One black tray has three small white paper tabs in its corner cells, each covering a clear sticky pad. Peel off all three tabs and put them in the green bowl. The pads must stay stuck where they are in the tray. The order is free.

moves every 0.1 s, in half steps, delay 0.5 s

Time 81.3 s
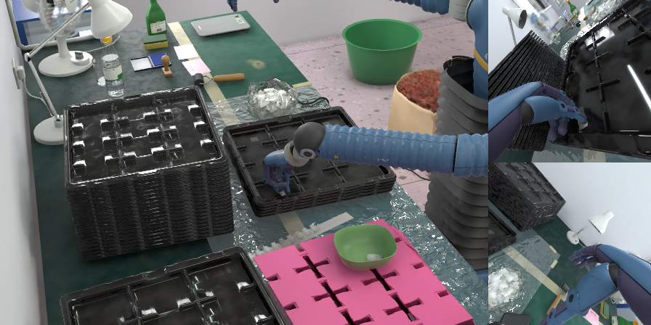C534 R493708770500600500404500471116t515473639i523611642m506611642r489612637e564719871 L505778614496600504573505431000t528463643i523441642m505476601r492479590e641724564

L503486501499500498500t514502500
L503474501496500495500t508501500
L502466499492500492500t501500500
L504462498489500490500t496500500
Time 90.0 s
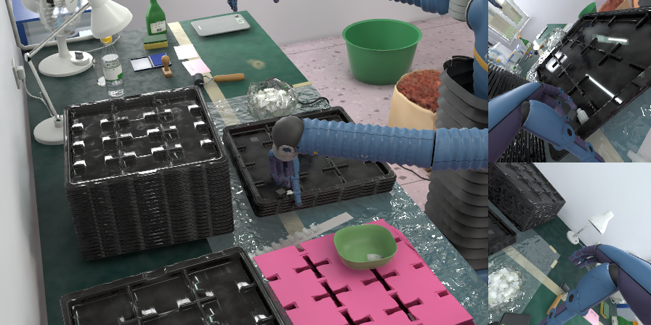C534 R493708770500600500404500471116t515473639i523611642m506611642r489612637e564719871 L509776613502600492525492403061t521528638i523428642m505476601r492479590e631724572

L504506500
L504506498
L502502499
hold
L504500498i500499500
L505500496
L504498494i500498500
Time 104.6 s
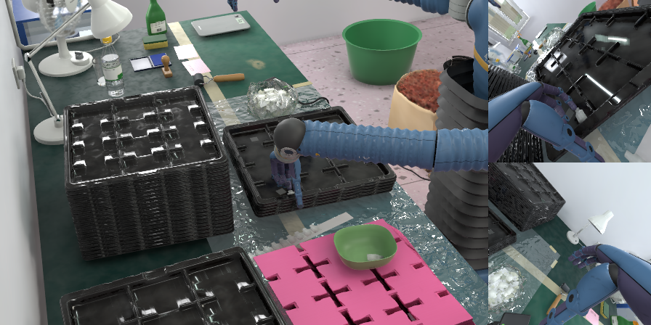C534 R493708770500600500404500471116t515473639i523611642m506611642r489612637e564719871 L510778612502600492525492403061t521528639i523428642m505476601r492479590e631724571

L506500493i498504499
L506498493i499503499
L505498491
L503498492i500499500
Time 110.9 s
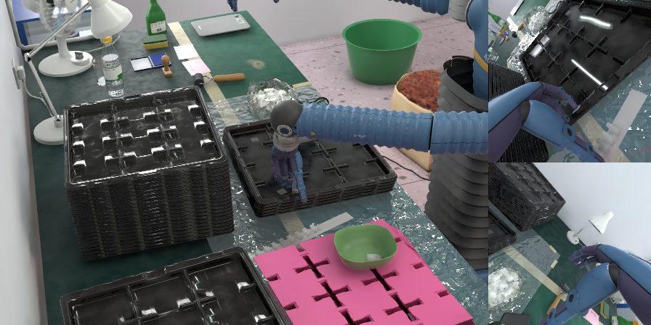C534 R493708770500600500404500470116t515473639i523611642m506611642r489612637e564719871 L512772604509594467524466409062t521528638i525426642m505476601r492479590e629715573

hold
hold
Li500501501
Lt499494502
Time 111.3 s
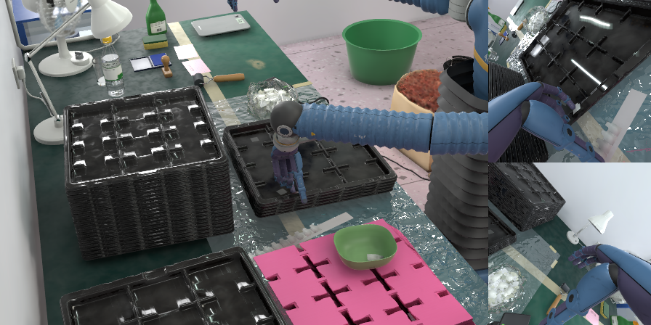C534 R493708770500600500404500471116t515473639i523611642m506611642r489612637e564719871 L512773604509594467523466409062t521528638i522426641m505476601r492479590e629715573

Lt498491502i500502501
Lt495490501
Lt495484503i500502500
Lt498470507i499502499
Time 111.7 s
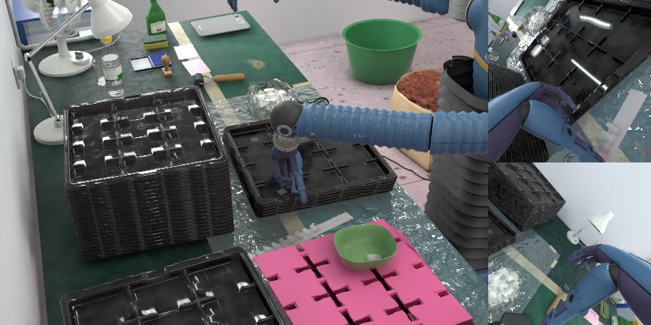C534 R493708770500600500404500471116t515473639i523611642m506611642r489612637e564719871 L512773604509594467523466409061t521528639i523427642m505476601r492479590e629715573

Lt501466507i499501498
Lt503468504i499500497
Lt503474500
Lt503475498i501500499
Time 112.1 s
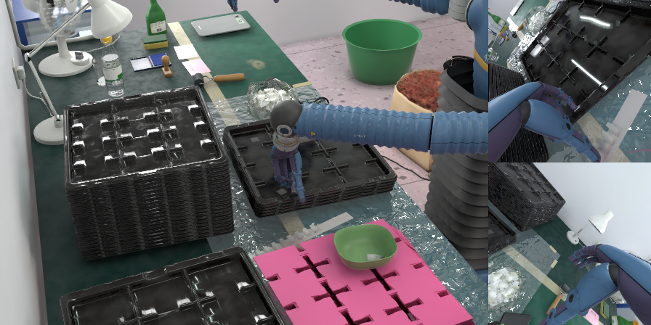C534 R493708770500600500404500471116t515473639i523611642m506611642r489612637e564719871 L512773604509594467523466409049t517516640i523428643m505476601r492479590e629715573

Lt503475497i501500501
Lt503474495i501500502
Lt503478495i500500503
hold
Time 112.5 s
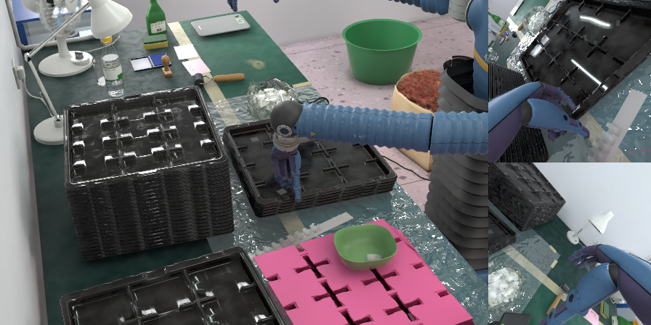C534 R493708770500600500404500471116t515473639i523611642m506611642r489612637e564719871 L512773604509594467523466409010t519477647i522428640m505476601r492479590e629715573

Li500501502
Li500501500
Lt500498499i500502499
Lt501498498i499502497
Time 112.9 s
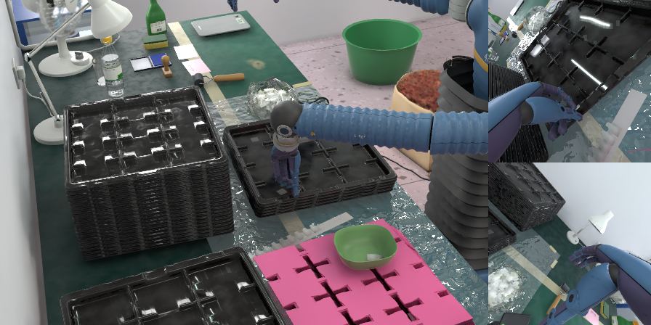C534 R493708770500600500404500471116t515473639i523611642m506611642r489612637e564719871 L512773604509594467523466409000t523446643i523427642m505476601r492479590e629715573

Lt501497498
Lt501497498i499502497
Li500503498
Lt500498500i501504499
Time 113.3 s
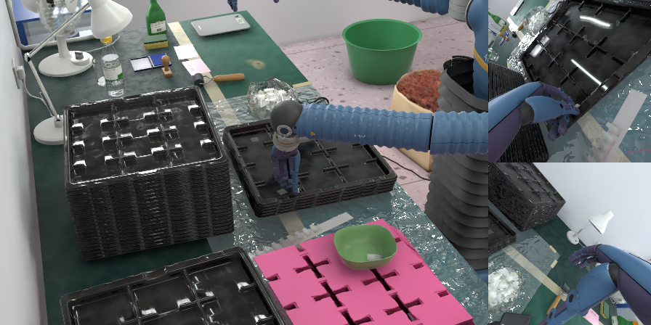C534 R493708770500600500404500471116t515473639i523611642m506611642r489612637e564719871 L512773604509594467523466409000t524440641i523427643m505476601r492479590e629715573

L503494501t499501502i501505501
L503492503t498504503i501506502
L502488504503500501500
L503482501505500502500
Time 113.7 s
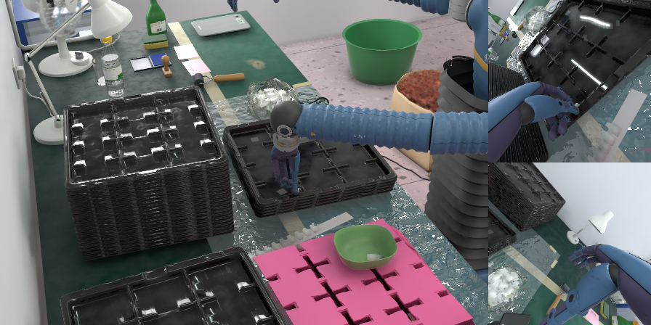C534 R493708770500600500404500471116t515473639i523611642m506611642r489612637e564719871 L512773604509594467523466409000t524439639i522427641m505476601r492479590e629715573

L504476498512500503500t502494497i498496499
L503472497518500505500t503490495i497493499e503508497
L502472495522500506500t504487493i496491498e505512496
L503472492525500507500t503487493e510516493
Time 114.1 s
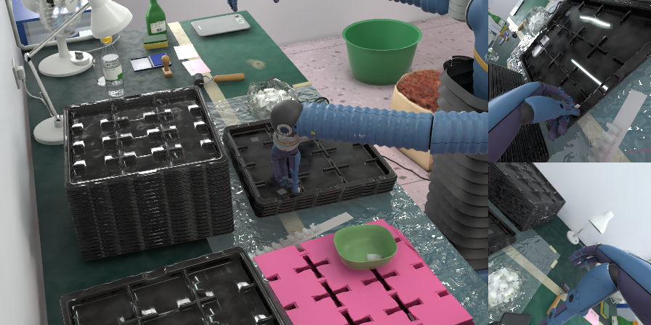C534 R493708770500600500404500471116t515473639i523611642m506611642r489612637e564719871 L512772604508594468524466409000t523443642i524431643m505476601r492479590e629714573

L504478494525500507500t501493496i500500499e504520494
L505484496519500504500t498502502i504507500
Lt495511507i505511501
L501492497503500501500t494509506i505509502
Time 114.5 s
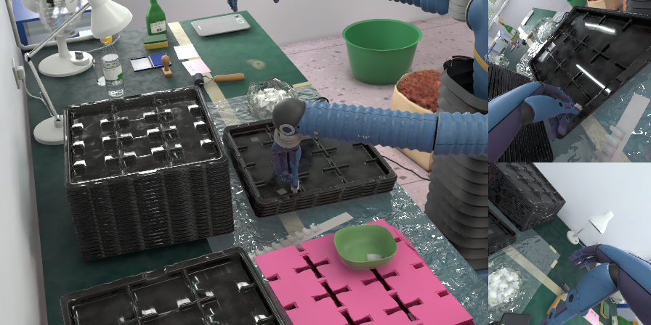C534 R493708770500600500404500471116t515473639i523611642m506611642r489612637e564719871 L512767604506597478524478406000t525436638i521424642m505476601r492479590e632715571

Lt494505503i504510502
Li500510501
Lt500499499i496507499
hold
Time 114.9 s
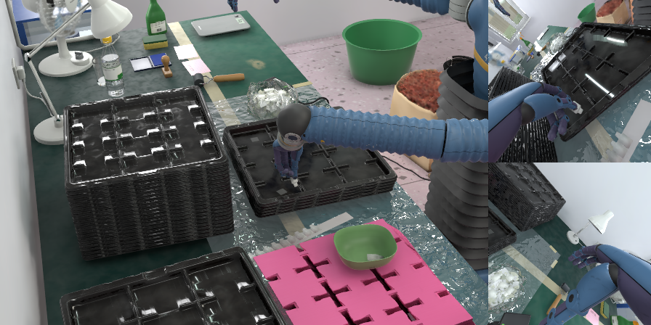C534 R493708770500600500404500471116t515473639i523611642m506611642r489612637e564719871 L512764604502600492525491403000t525435638i524424642m505476601r492479590e634718569

hold
Lt508498499i497492498
Lt511498499i496492498
Lt513498499i495492497
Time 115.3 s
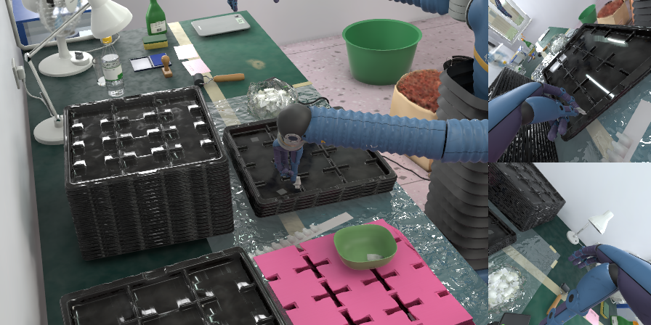C534 R493708770500600500404500470116t515473639i523611642m506611642r489612637e564719871 L512764604502600492525491403000t519442642i526433644m505476600r492479590e634718569

L503498501t503500500i500497499
L502498504t496500500i503501500
Lt492500500i504503501
Li502503501
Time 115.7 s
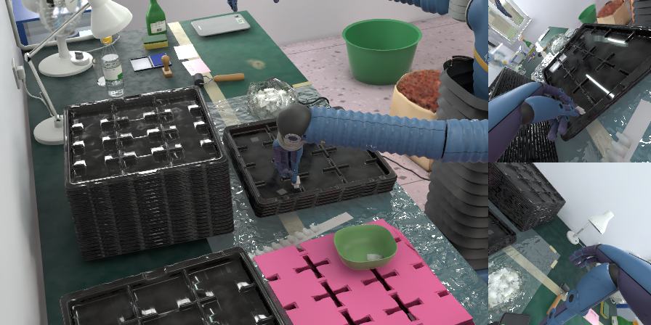C534 R493708770500600500404500470116t515473639i523611642m506611642r489612637e564719871 L512764604502600492525491403000t526442641i521427642m505476601r492479590e634718569

hold
hold
Li500501500
hold
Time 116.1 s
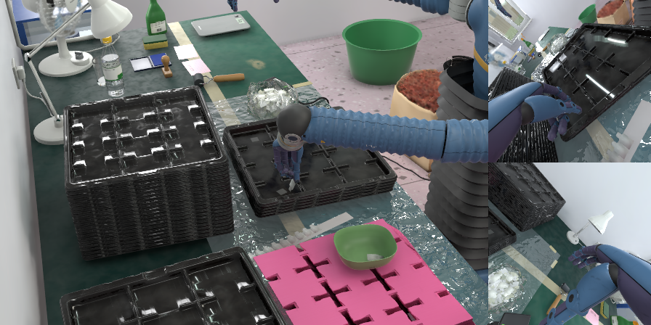C534 R493708770500600500404500471116t515473639i523611642m506611642r489612637e564719871 L512764605502600492525491403000t526442641i522426641m505476601r492479590e634718569

hold
hold
hold
hold
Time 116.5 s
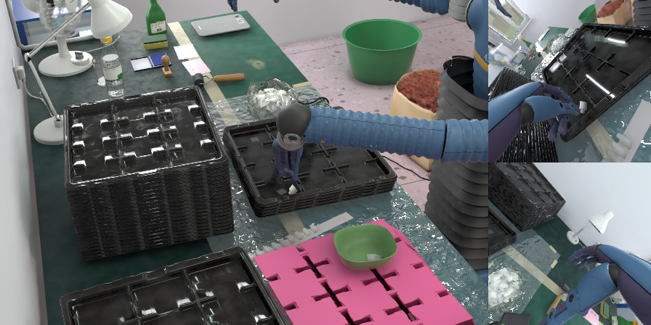C534 R493708770500600500404500471116t515473639i523611642m506611642r489612637e564719871 L512764605502600492525491403000t524442641i523427642m505476601r492479590e634718569

hold
hold
hold
hold
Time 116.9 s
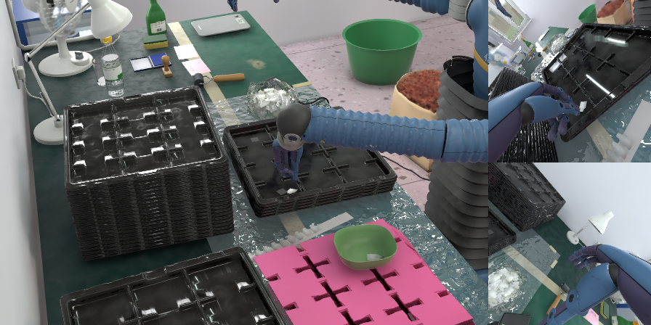C534 R493708770500600500404500471116t515473639i523611642m506611642r489612637e564719871 L512764605502600492525491403000t524442641i523427642m505476601r492479590e634718569

hold
hold
Lt502486495
hold
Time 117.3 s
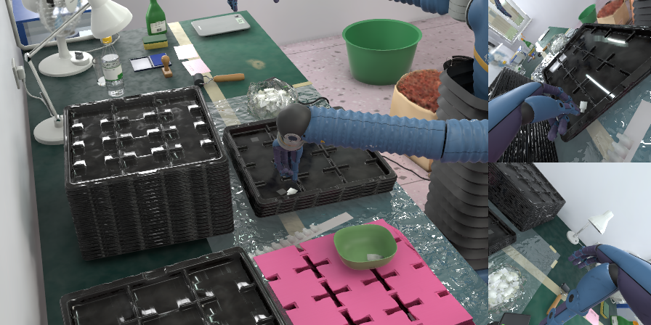C534 R493708770500600500404500471116t515473639i523611642m506611642r489612637e564719871 L512764605502600492525491403000t524442641i523427642m505476601r492479590e634718569

hold
hold
hold
hold
hold
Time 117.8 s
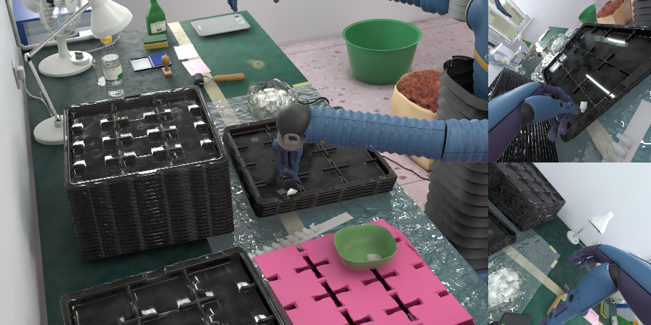C534 R493708770500600500404500471116t515473639i523611642m506611642r489612637e564719871 L512764605502600492525491403000t525436639i523425642m505476601r492479590e634718569

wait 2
Lt495532505
Lt497540506
Lt499538505
Lt505507503
Lt504507503
Lt502508503
Lt500513502
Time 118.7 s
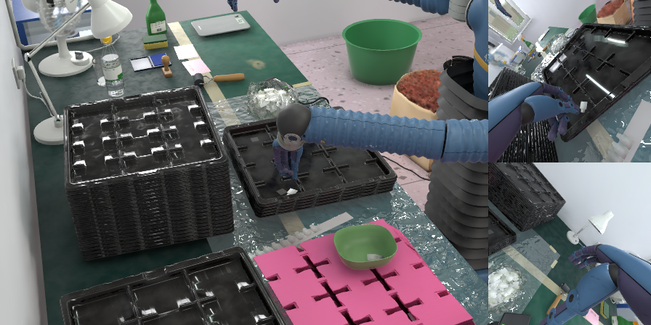C534 R493708770500600500404500471116t515473639i523611642m506611642r489612637e564719871 L512764605502600492525491403000t522459644i523427642m505476601r492479590e634718569

Lt499516500
Lt498522498
Lt498522498
Lt498519497
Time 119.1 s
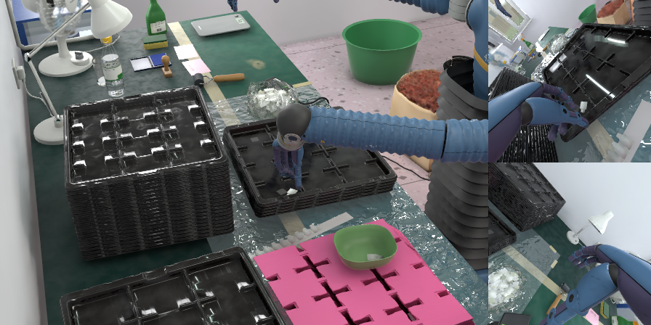C534 R493708770500600500404500471116t515473639i523611642m506611642r489612637e564719871 L512764605502600492525491403008t526475648i523428642m505476601r492479590e634718569

Lt498519496
L503498501500498500500t498523493
L496506506500488500500t498519494
L490516511501476502500
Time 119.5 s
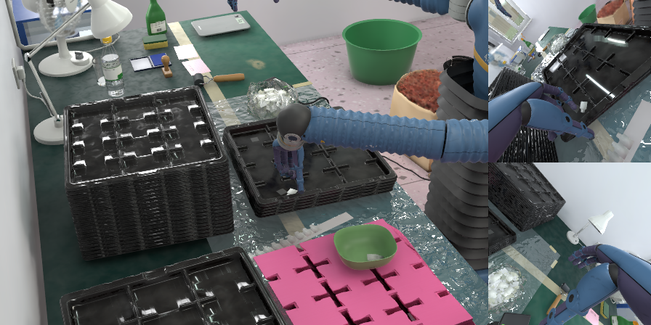C534 R493708770500600500404500471116t515473639i523611642m506611642r489612637e564719871 L512764605502600492525491403031t524498647i523428642m505476601r492479590e634718569

L490522513501470502500
L493526510500466500500e507506497
L500530509500466500500e508506494
L503530507501468502500e514508492
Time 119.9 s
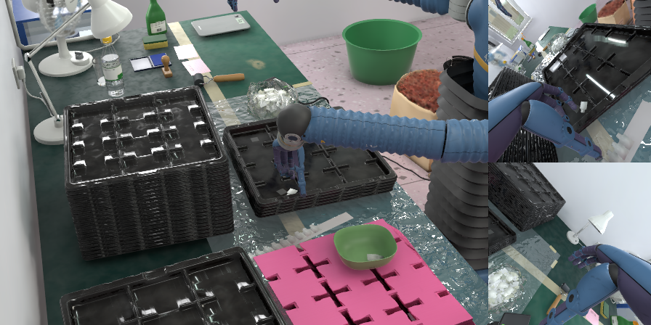C534 R493708770500600500404500471116t515473639i523611642m506611642r489612637e564719871 L512765605503600492528491404057t522523640i523428642m505476601r492479590e634718569

L504532505501476502500
L503524501501486502500
L503520501500494500500
L503512501
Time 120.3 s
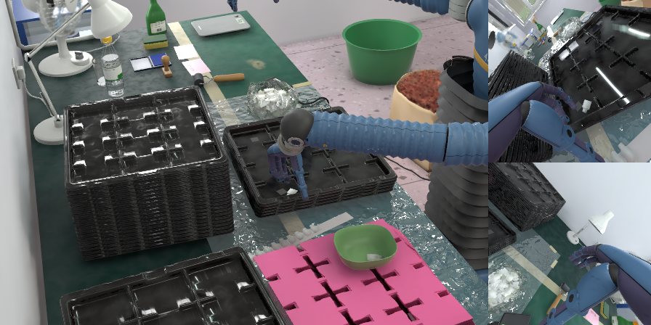C534 R493708770500600500404500471116t515473639i523611642m506611642r489612637e564719871 L510771607505600493550491414061t521528639i523428642m505476601r492479590e637719568

L501502502
L503500501
L505498498
L509498496i500500501
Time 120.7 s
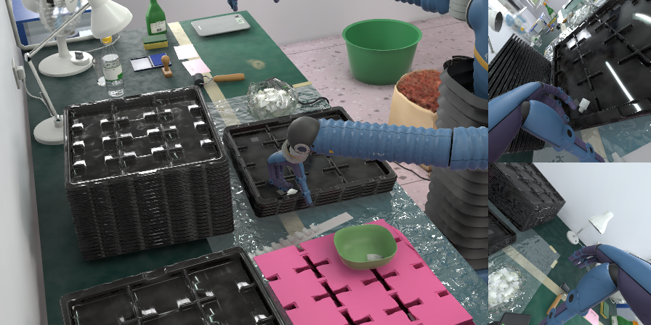C534 R493708770500600500404500471116t515473639i523611642m506611642r489612637e564719871 L510777608505600493560492421061t521528639i523428642m505476601r492479590e639721566

L509498496
L509498496
L510500493
L510500493
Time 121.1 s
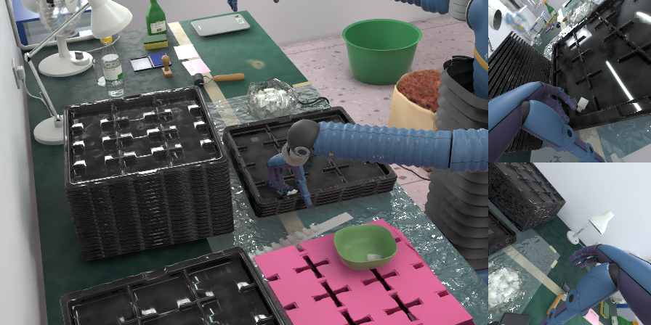C534 R493708770500600500404500471116t515473639i523611642m506611642r489612637e564719871 L510778608505600493560492421061t521528639i523428642m505476601r492479590e639721566

L511500495
L511500495i500500499
L509498496
hold
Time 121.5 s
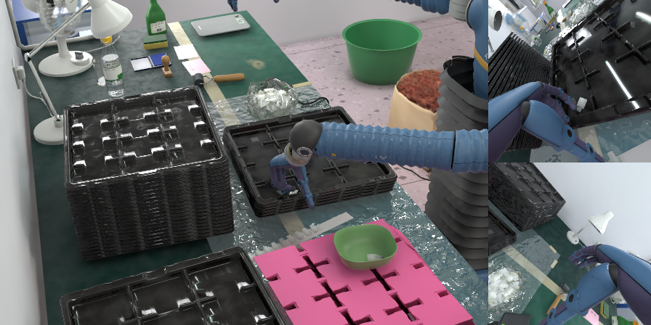C534 R493708770500600500404500471116t515473639i523611642m506611642r489612637e564719871 L512778607505600494560492420061t521528639i523428643m505476601r492479590e641722565

hold
hold
Li501501501
hold
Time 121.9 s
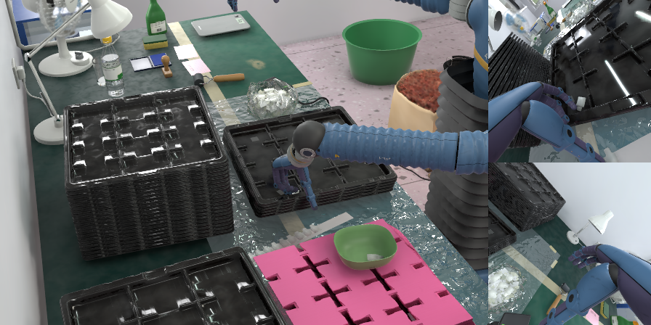C534 R493708770500600500404500471116t515473639i523611642m506611642r489612637e564719871 L513778606505600494560492421061t521528639i523428642m505476601r492479590e642722564

Li500501502
Li500500501
Li499499501
Li499498499
Li498497499
L504498498i499497498
